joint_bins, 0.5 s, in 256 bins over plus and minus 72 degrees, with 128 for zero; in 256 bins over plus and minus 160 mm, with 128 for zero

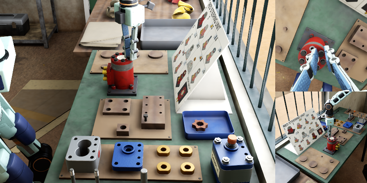R joints 0 31 4 104 -3 46 -21, 515 33 969, -1 0 -100, 47 -88 0, 19. Torso joints 400. Base. Camera 314 -1095 1527, 16 83 -53, 98 -21 -2

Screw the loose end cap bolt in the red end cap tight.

143 129 149 129 114 129 52 17 128 128 128 128
